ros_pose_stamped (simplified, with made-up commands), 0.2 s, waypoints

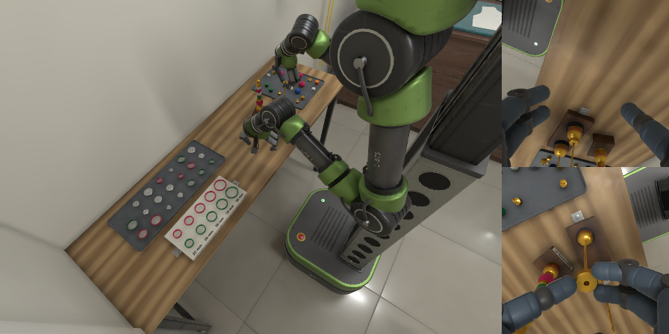R 427 -108 1005, 0 1 -100, -95 32 0, 13, tips 0 -16 129, 12 14 131, -12 14 130. L 376 144 936, 10 -25 -96, 93 37 0, 71, tips 0 45 145, 12 -43 146, -12 -43 147. Base. Camera 29 603 1629, 38 -42 -82, -82 -57 -8
right_pose: {position: {x: 0.4265, y: -0.1080, z: 1.0055}, orientation: {x: -0.585, y: 0.811, z: 0.003, w: 0.002}}
right_gripper: {position: 0.0132}
right_thumb: {thumb_x: 0.0000, thumb_y: -0.0163, thumb_z: 0.1287}
right_index: {index_x: 0.0115, index_y: 0.0140, index_z: 0.1305}
right_middle: {middle_x: -0.0115, middle_y: 0.0140, middle_z: 0.1303}
left_pose: {position: {x: 0.3759, y: 0.1443, z: 0.9358}, orientation: {x: 0.558, y: 0.818, z: -0.077, w: 0.115}}
left_gripper: {position: 0.0712}
left_thumb: {thumb_x: 0.0000, thumb_y: 0.0450, thumb_z: 0.1453}
left_index: {index_x: 0.0115, index_y: -0.0435, index_z: 0.1464}
left_middle: {middle_x: -0.0115, middle_y: -0.0433, middle_z: 0.1469}
base: {forward: 0.0000, left: 0.0000, turn_left: 0.000}

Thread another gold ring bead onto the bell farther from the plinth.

right_pose: {position: {x: 0.4268, y: -0.1086, z: 0.9880}, orientation: {x: -0.585, y: 0.811, z: 0.003, w: 0.003}}
right_gripper: {position: 0.0095}
right_thumb: {thumb_x: 0.0000, thumb_y: -0.0145, thumb_z: 0.1281}
right_index: {index_x: 0.0115, index_y: 0.0120, index_z: 0.1294}
right_middle: {middle_x: -0.0115, middle_y: 0.0130, middle_z: 0.1298}
left_pose: {position: {x: 0.3757, y: 0.1444, z: 0.9358}, orientation: {x: 0.558, y: 0.818, z: -0.077, w: 0.115}}
left_gripper: {position: 0.0717}
left_thumb: {thumb_x: 0.0000, thumb_y: 0.0446, thumb_z: 0.1452}
left_index: {index_x: 0.0115, index_y: -0.0432, index_z: 0.1464}
left_middle: {middle_x: -0.0115, middle_y: -0.0432, middle_z: 0.1468}
